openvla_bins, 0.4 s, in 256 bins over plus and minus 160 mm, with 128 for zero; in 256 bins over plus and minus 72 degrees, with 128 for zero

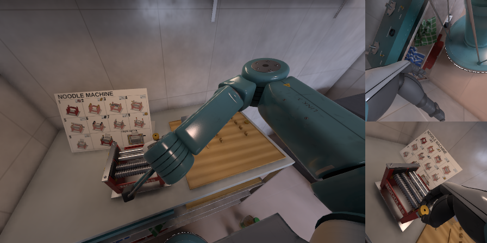R -88 148 409, 1 73 68, -50 -59 63, 16, tips 4 31 122, 24 60 124, 7 65 125. L -308 700 351, -14 95 29, 6 30 -95, 96, tips 15 12 123, 21 -106 124, 4 -106 125. Base. Head -17 43. Camera 1359, 0 -73 -69

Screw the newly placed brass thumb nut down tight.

127 128 128 129 141 141 1 132 130 127 128 129 128 128 127 127 128 128 128 128 128 128 255 128 128 128 128 128 128 128 128 128 128 128 128 128 128
